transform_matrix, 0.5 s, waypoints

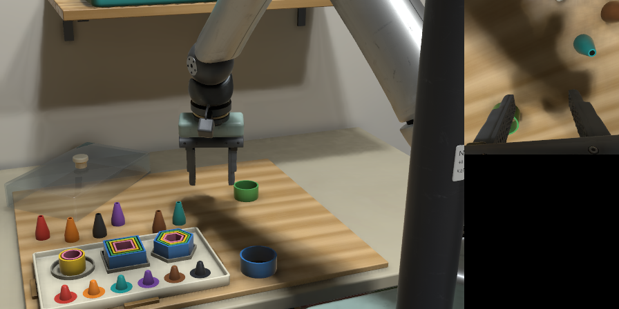R 544 162 80, 15 -5 -99, 32 95 0, 59. Base. Camera -519 507 537, 88 -32 -35, -34 -94 0
matrix: -0.936 0.320 0.149 0.544 0.317 0.947 -0.047 0.162 -0.156 0.003 -0.988 0.080; gripper: 0.059
base: 0.000 0.000 0.000

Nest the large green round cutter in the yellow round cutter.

matrix: -0.944 0.264 0.199 0.585 0.258 0.965 -0.053 0.079 -0.206 0.002 -0.979 0.064
